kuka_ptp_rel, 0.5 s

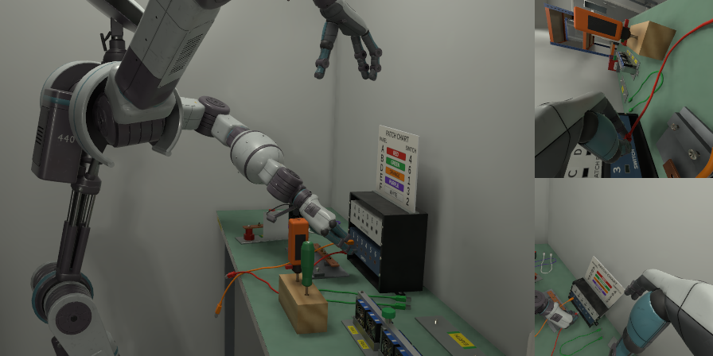R joints 19 122 22 123 108 -66 43, 500 -334 1457, 0 0 -100, 100 0 0, 119, tips 21 -14 152, 30 130 154, 6 130 155. L joints 96 23 -112 107 13 -23 20, 629 -207 971, 67 -26 -70, 26 96 -11, 0, tips 22 -45 153, 25 -73 156, 9 -56 78. Torso joints 544. Base. Camera -346 -1419 1470, 50 85 -19, 86 -50 2

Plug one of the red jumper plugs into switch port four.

L: PTP_REL {A1 -0.24, A2 -0.60, A3 -0.13, A4 -1.62, A5 0.13, A6 1.04, A7 -0.30}
L: SET_thumb({thumb_x -1.6, thumb_y 9.1, thumb_z 4.4})
L: SET_index({index_x -2.2, index_y -9.6, index_z 4.9})
